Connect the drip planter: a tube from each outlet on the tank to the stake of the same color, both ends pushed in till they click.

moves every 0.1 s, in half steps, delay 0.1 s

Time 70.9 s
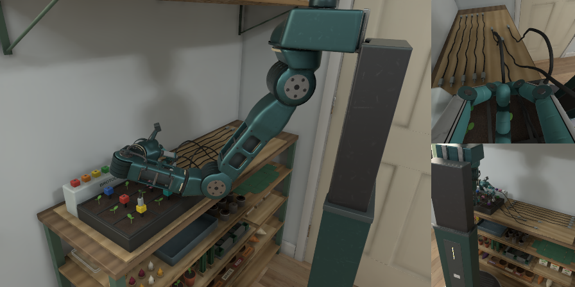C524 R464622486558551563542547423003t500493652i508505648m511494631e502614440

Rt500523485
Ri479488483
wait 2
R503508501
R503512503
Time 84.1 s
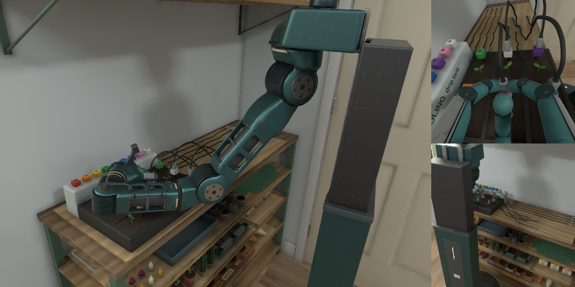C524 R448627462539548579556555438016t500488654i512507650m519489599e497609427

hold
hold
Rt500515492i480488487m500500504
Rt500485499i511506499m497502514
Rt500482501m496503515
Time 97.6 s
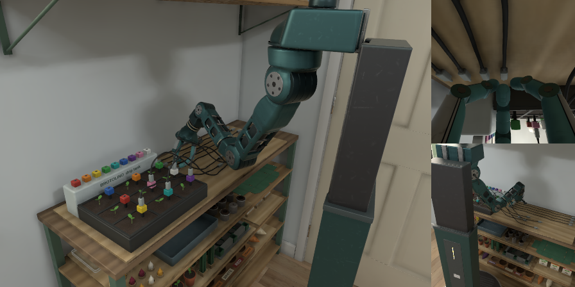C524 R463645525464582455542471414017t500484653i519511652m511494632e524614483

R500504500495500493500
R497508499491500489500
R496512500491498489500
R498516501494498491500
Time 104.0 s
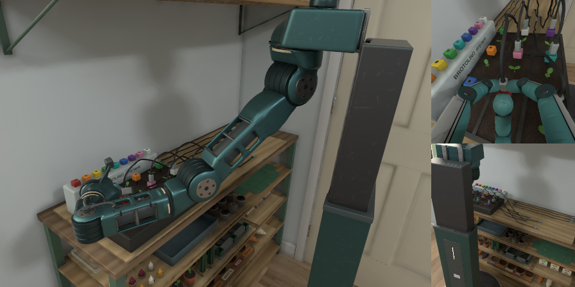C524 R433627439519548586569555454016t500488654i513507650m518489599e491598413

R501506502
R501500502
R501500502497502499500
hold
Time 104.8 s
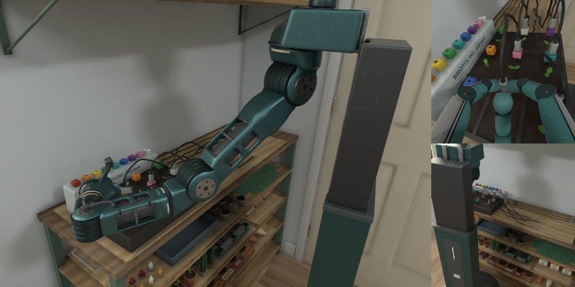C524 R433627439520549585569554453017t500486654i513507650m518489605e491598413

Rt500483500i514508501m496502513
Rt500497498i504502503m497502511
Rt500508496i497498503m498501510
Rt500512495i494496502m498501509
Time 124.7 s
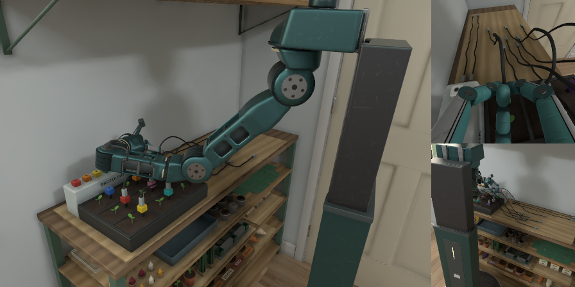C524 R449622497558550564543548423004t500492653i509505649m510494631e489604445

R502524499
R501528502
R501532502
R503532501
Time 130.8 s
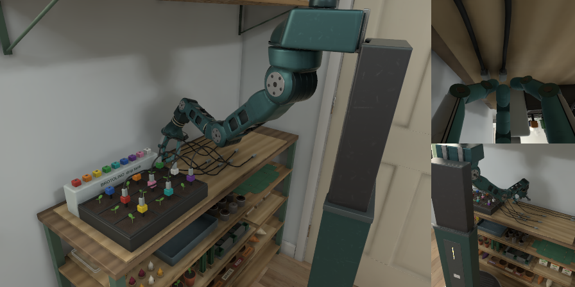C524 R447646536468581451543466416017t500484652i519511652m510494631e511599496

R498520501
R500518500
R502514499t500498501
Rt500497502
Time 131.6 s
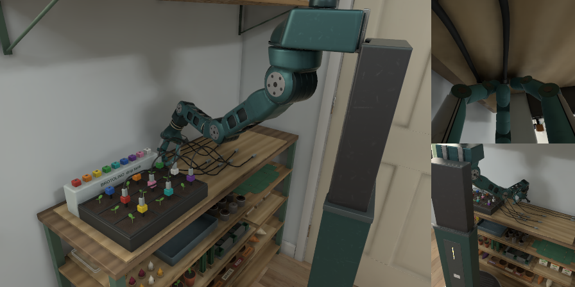C524 R447650537470582450539463416015t500486652i519511652m510494631e509597497

Rt500497502i491495500m505497489
Rt500499501i479488487m509495484
Rt500513496i479488487m508495485
Rt500523490i479488486m505497487
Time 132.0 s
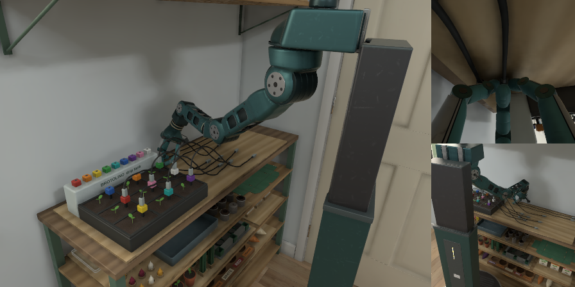C524 R447650537470582450539463416014t500486652i513507652m515491622e509597497

Ri480488485m502499489
Rm500500491
Rt500519490i477487484m499500491
Rm499501492
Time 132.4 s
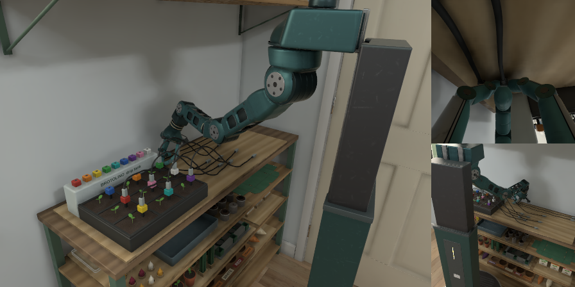C524 R446650537470582450539463416016t500490653i514508651m520489607e509597497

Rt500518490
Ri476487484
hold
hold
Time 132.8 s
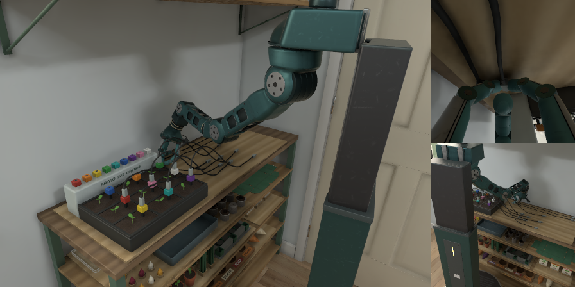C524 R447650537470582450539463416016t500490654i514508651m518489599e509597497

hold
hold
hold
R499498498499498498500
R498474496504496490500
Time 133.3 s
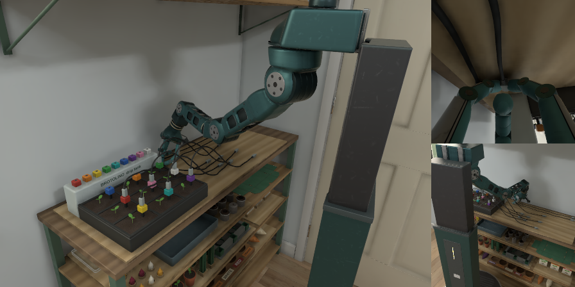C524 R447650537470582450539463416015t500489654i514508651m518489599e509597497

R495444493510492481500
R493416488514486471500
R491402478519484462500
R487400464528482456500
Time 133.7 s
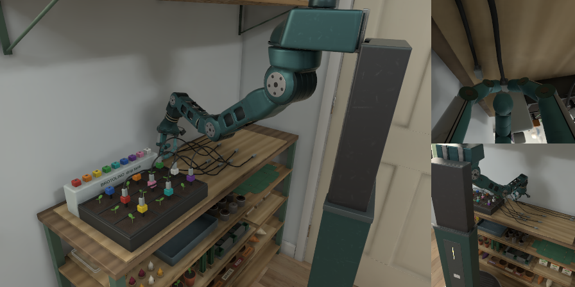C524 R446642536481586453539463416016t500489654i514508651m518489599e504593497

R483408448535480453500
R481424432541480453500
R478444420546482455500
R477466408551484460500
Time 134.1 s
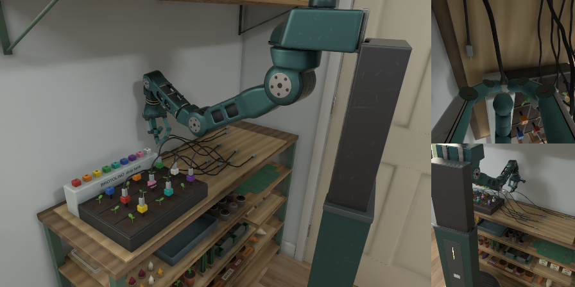C524 R444621526518596478539472412016t500489654i514508651m518489599e489587487

R476484400555484465500
R477498395559484470500
R476508393560484478500
R478516392562486488500
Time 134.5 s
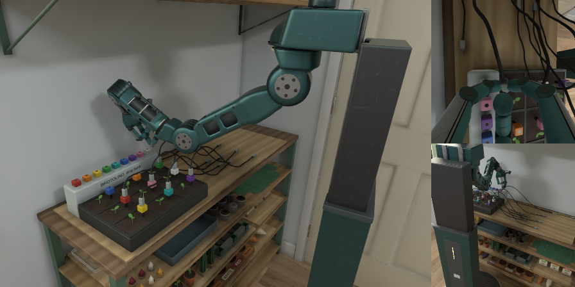C524 R440616507542589519545498411016t500489654i514508651m518489599e481592463

R480522394564486493500
R481522400563486500500
R482520408561486506500
R485516426549488508500
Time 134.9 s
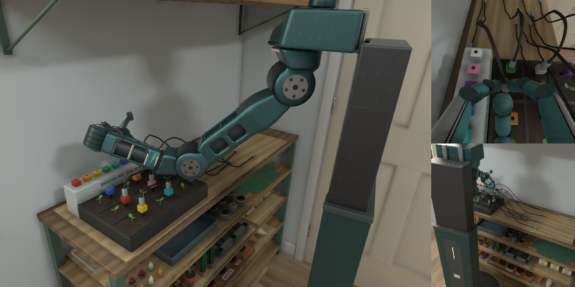C524 R436619485542568561555534424016t500489654i514508651m518489599e486600440

R490510448536490509500
R496504474519494505500
R500502494507498501500
R501500502
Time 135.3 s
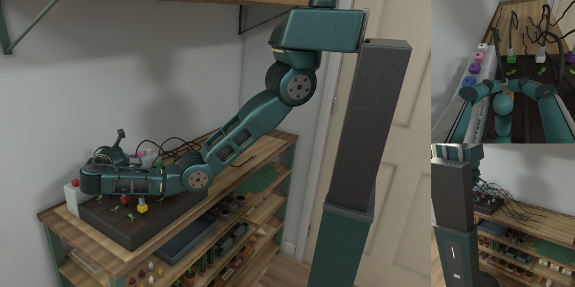C524 R433621473533550580557557441016t500489654i514508651m518489599e489602431

hold
hold
hold
R497510499503500497500
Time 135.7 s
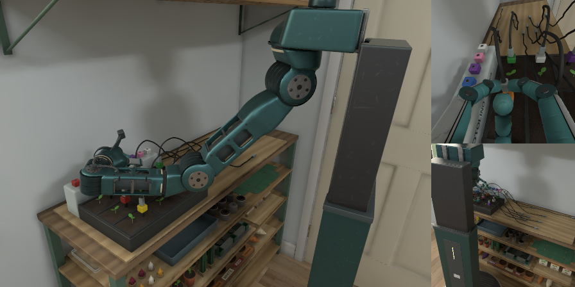C524 R433621474533549580557557441016t500489654i514508651m518489599e489602431

R497518499507502495500
R499520498
R500516500502500499500
R500514500
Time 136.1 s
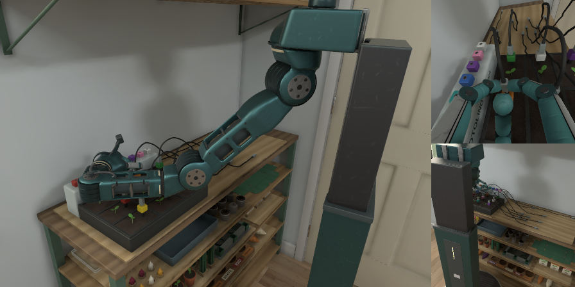C524 R433625473535546582558558443016t500489654i514508651m518489599e487601430

R500516500
R500518500
R502522499
R501518502
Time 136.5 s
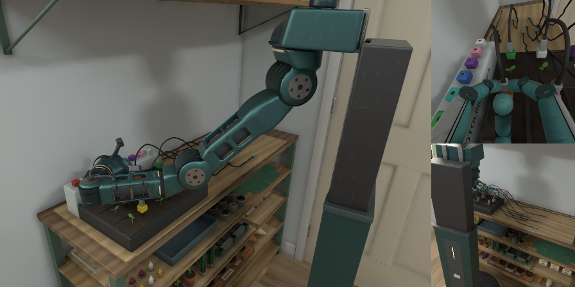C524 R433627473535546582558558443016t500489654i514508651m518489599e486600430

hold
R502508504
R501502502
R501500502
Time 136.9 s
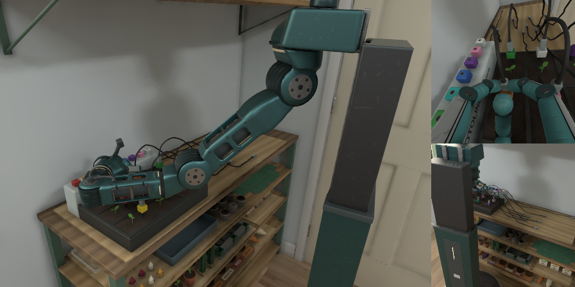C524 R433627473534546582558558443016t500489654i514508651m518489599e486600430

hold
hold
Rt500499499i494496495m499501511
R501502502t500484499i511506498m496503515
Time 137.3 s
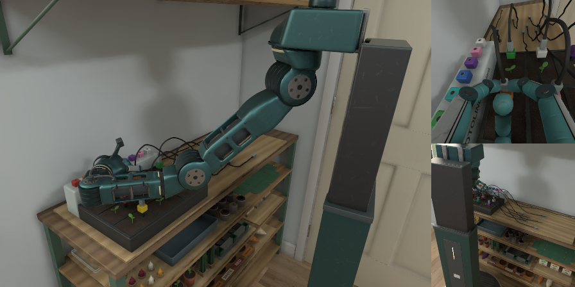C524 R433627473535546582558558443016t500489654i514508651m518489600e487600430

Rt500482501m496503515
Rt500483500i514508501m496502513
Rt500496497i503502503m497501510
Rt500506496i497498503m498501509
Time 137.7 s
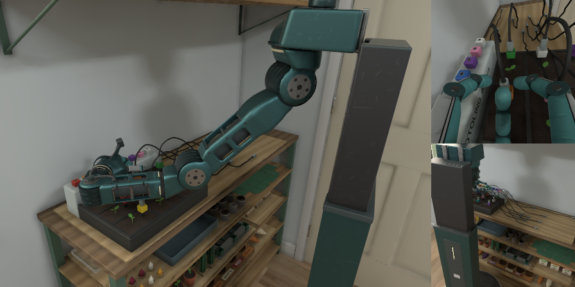C524 R433627474535546582558558443034t500470654i525515649m514492619e487600430

Rt500511495i494496502m498501509
Rt500510496i495497501m498501509
Rm498501506
hold
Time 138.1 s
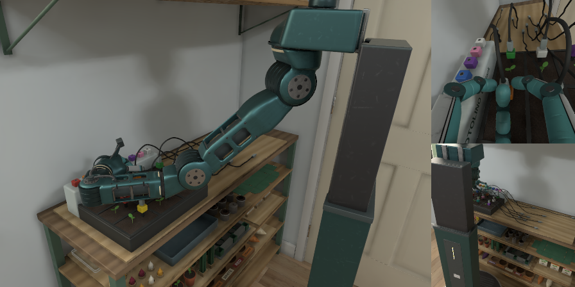C524 R433627474535546582558558443020t500481648i520512652m512493630e487600430

hold
hold
R503490501494500496500t500499501
R505480502487500490500t500498502
R506478504487500488500t500498502
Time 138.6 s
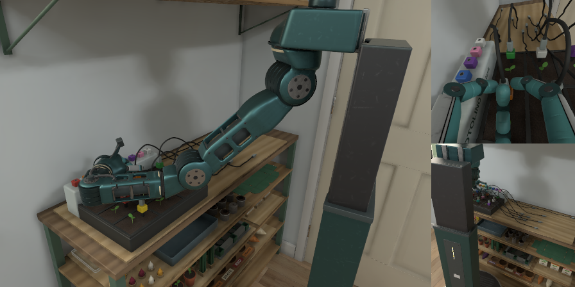C524 R433627473535546581558557442018t500483647i519511652m511494631e487601430

R506480504490500491500
R503488503494500496500t500499501
R501496502t500498501
Rt500497502
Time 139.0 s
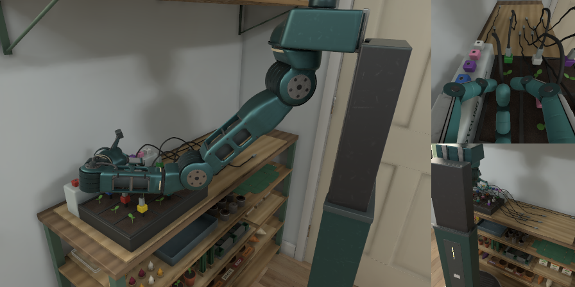C524 R434623474538551577562548438020t500481650i519511652m511494631e488602431

Rt500497502
Rt500507501i491495500
Rt500522495i479488488
Rt500523493i479488487
Rt500517494i480488485
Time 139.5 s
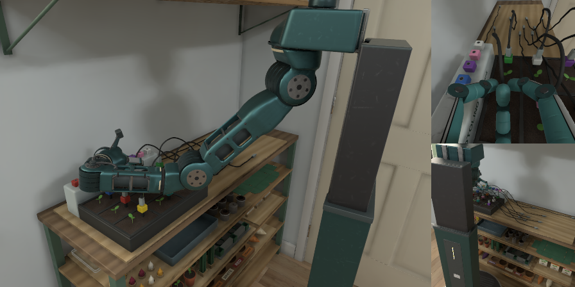C524 R434623474538551577562548438009t500487651i510506650m511494631e488602432

Rt500525488i480489485
Rt500527485
Rt500530480
Rt500531476
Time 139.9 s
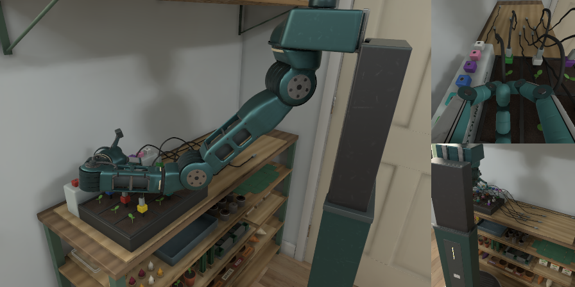C524 R434622474538551577562548438005t500492653i509505649m511494631e488601432

hold
Ri480488484
hold
hold
R502508499
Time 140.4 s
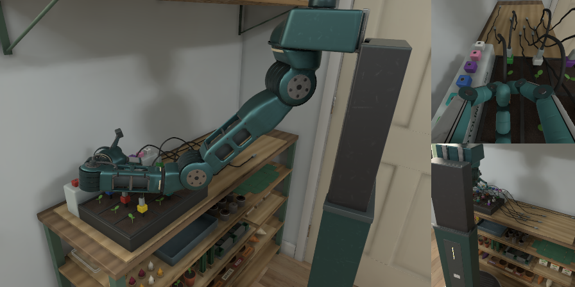C524 R434622474538551577562548438004t500493652i510506649m511494631e488601432

R502514499
R502518499
R502524499
R502528499497500497500
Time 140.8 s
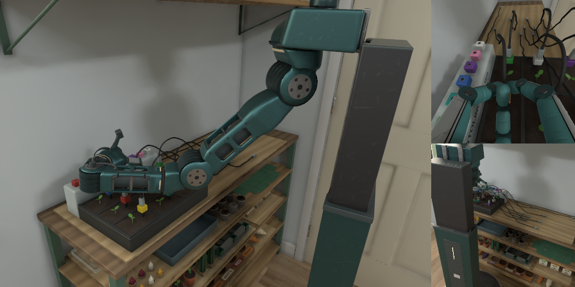C524 R434623474538550578562549438005t500493652i510506649m511494631e487601432

R502532499
R502532499
R503534497
R503536497
